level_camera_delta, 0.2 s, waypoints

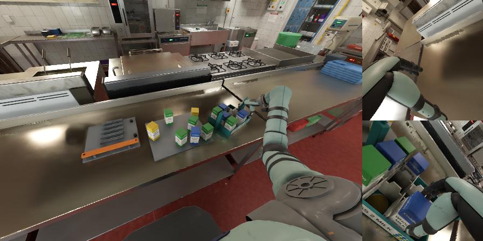R 389 468 543, -1 100 1, -58 -1 82, 57, tips 9 5 104, 18 75 106, 3 74 106. L -612 232 89, 0 100 0, 88 0 -47, 81, tips 13 10 103, 18 -89 104, 3 -90 105. Base. Head -22 41. Camera 568, 2 71 71, 100 -3 0

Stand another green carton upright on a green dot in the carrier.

R500496500500500500500t502500500i500498500m500499499 L499500500500500500500 B500500500 E501500
